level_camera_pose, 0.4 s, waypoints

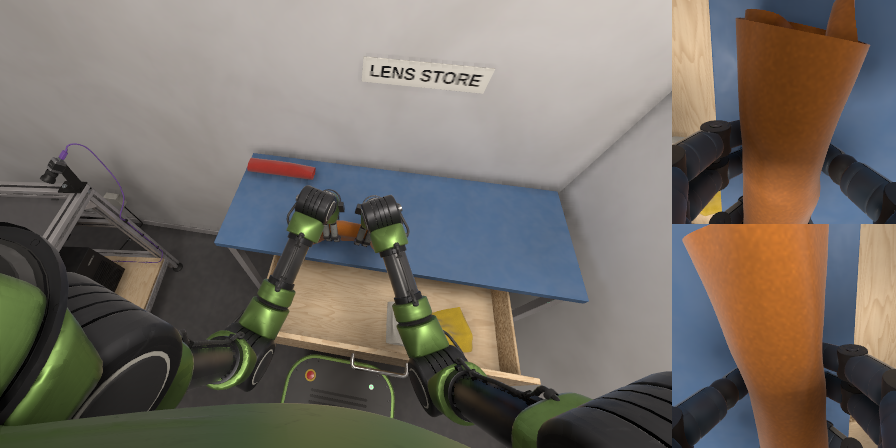R 80 751 419, -15 99 3, -21 0 -98, 33, tips 0 -25 145, 12 24 146, -12 27 147. L -1 750 432, 16 99 -2, 14 0 99, 33, tips 0 25 145, 12 -24 146, -12 -26 147. Base. Camera 1670, 0 86 51, 100 0 0
R520688355485599503479500402033t500500500i500500500m500500500 L500687358516599498514500599033t500500500i500500500m500500500 B500500500

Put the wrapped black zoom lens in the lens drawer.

R507696322485599503479500402019t500510497i500493498m500489497 L486696326515599497514501599018t500496499i500503499m500505499
